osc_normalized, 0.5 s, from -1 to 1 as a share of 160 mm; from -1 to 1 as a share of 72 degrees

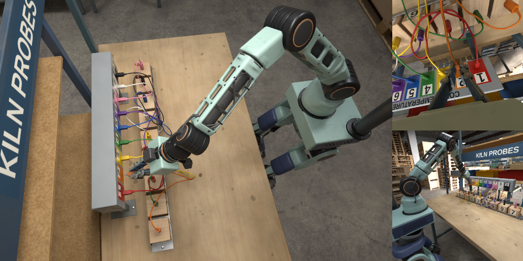R 739 170 217, 64 -1 -77, 1 100 0, 12. Base. Camera 615 405 1008, -11 -40 -91, -98 17 4

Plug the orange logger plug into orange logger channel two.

[0.071, 0.004, -0.001, 0.000, 0.000, 0.000, 1.00, 0.000, 0.000, 0.000]
